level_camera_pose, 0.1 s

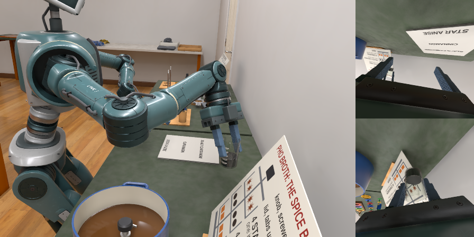R 153 329 646, 26 88 -40, 83 1 56, 45. L -62 415 1003, 69 50 -52, 61 -1 79, 108. Base. Camera 531, 2 36 93, 100 -4 0
R538582412526588460583501556045 L485604501569550448561499579108 B500500500

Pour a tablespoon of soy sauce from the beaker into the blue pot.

R546589415523588458588500547038
